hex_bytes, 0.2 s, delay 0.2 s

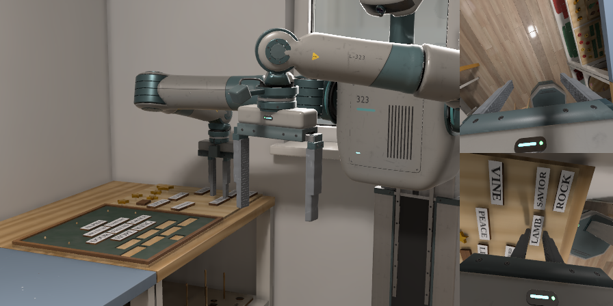R -35 531 2219, 0 100 0, 90 0 -44, 33. L 76 300 1154, 0 100 0, -78 0 62, 128. Camera 572, 0 18 98, 100 0 0

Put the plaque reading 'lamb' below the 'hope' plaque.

810803844800800800AB68007FF800800800800000
